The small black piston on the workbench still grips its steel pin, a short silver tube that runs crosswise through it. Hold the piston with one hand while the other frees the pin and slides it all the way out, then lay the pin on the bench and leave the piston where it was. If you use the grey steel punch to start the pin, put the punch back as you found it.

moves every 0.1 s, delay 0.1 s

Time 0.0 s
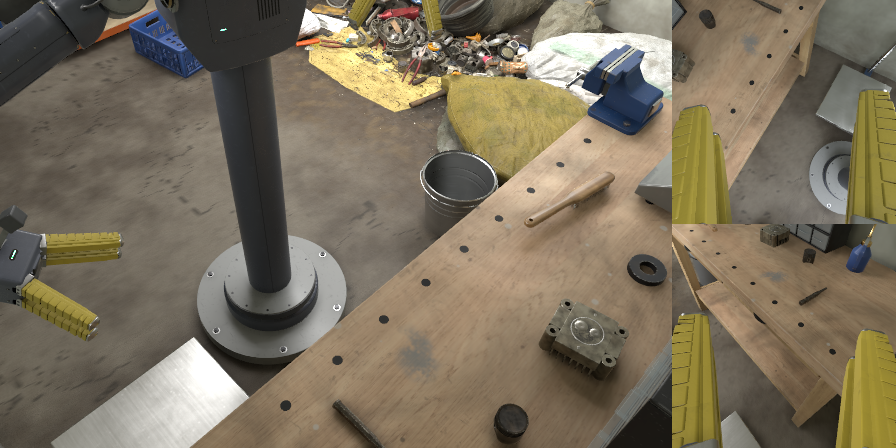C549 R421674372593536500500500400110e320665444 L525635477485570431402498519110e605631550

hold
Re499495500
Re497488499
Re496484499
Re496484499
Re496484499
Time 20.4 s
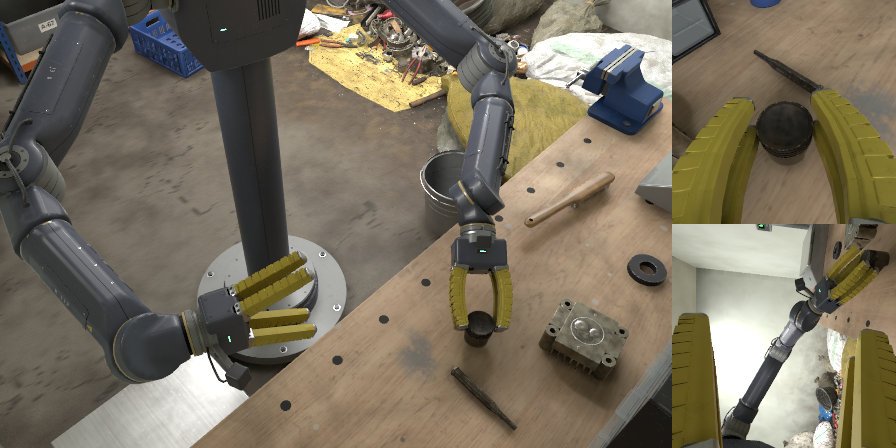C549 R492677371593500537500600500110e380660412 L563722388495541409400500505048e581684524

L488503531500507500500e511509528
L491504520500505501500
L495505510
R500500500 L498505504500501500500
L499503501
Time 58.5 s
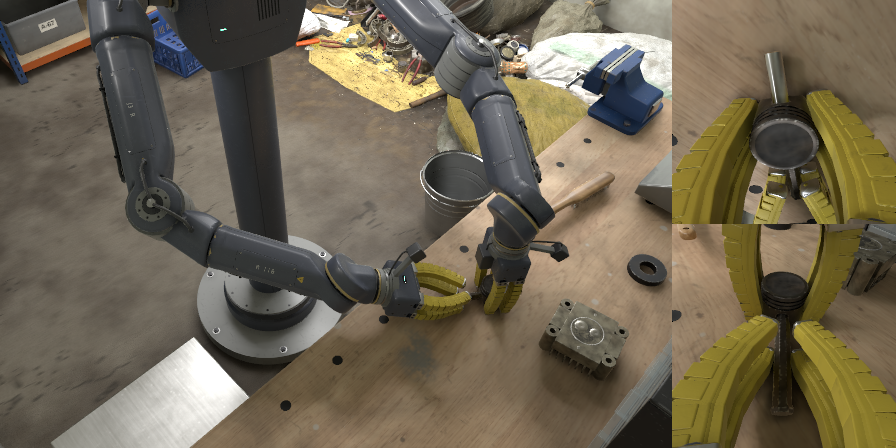C549 R559729408594531512512500401012e423694428 L574733410500600500512500401039e563664495

R486502498
R481502498
R478501497
R476501495
R472499489501504500500
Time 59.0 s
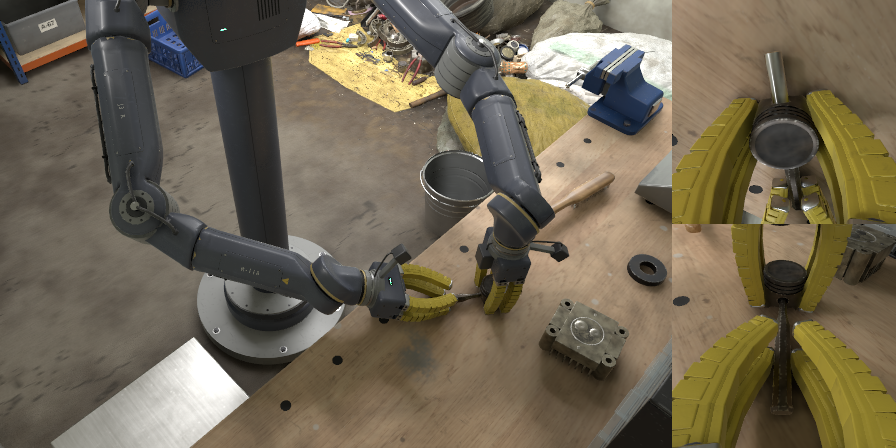C549 R552729407594531511512500401012e415694426 L574733410500600500512500401039e563664495

R468497481501508501500
R464494472500512501500
R463492466500515501500
R463491465500516501500
R464491466500516501500e483436475
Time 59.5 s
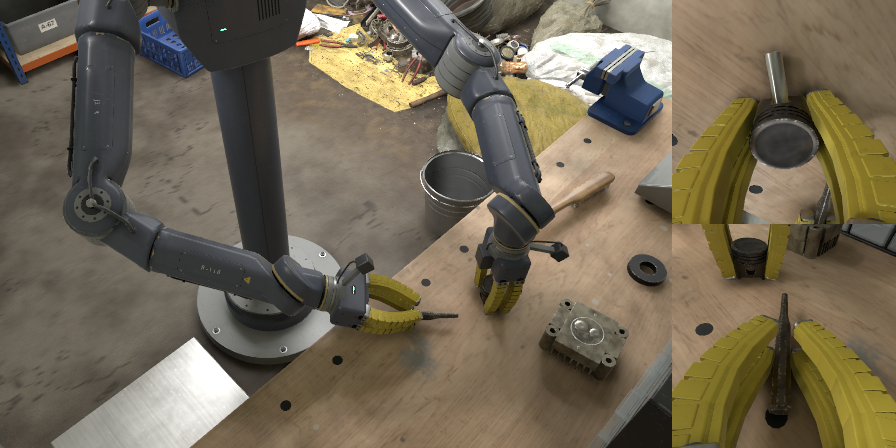C549 R535728396595532495495500400012e398686420 L574733410500600500512500401039e564664495

R465493464501517501500
R466496459501518502500
R472498456500519503500
R481500455500519503500
R488501454501520502500
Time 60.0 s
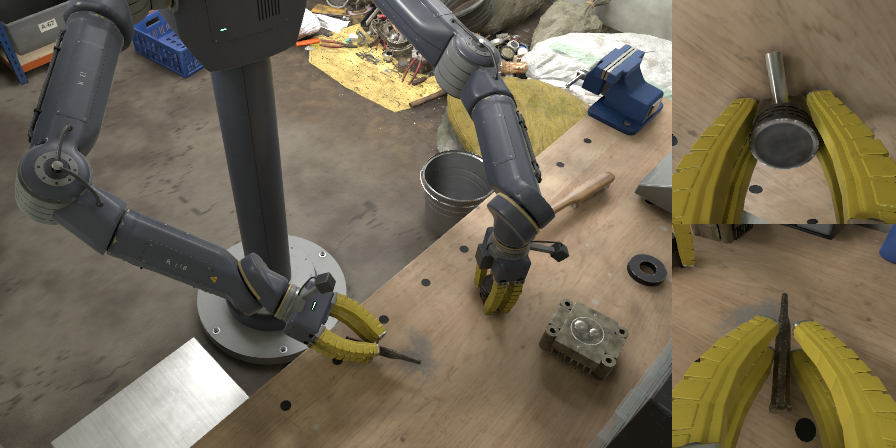C549 R517725376588534467464501407012e393660411 L574733410500600500512500401039e564664495

R492503454501520501500
R493503455500519501500
R495505459500518502500
R496506468501514502500
R499508480501509501500
